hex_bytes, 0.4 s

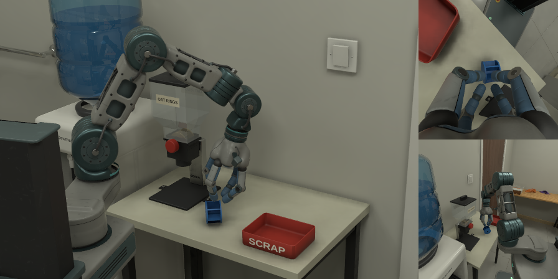R 1 795 1645, -27 96 -2, -73 -19 65, 24, tips 0 -22 157, 21 0 157, 0 21 157, -21 0 158. Camera 1659, -1 36 93, 100 4 0

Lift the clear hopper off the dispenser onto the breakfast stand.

824819751800800800D9E800800800800800800800800800800800800
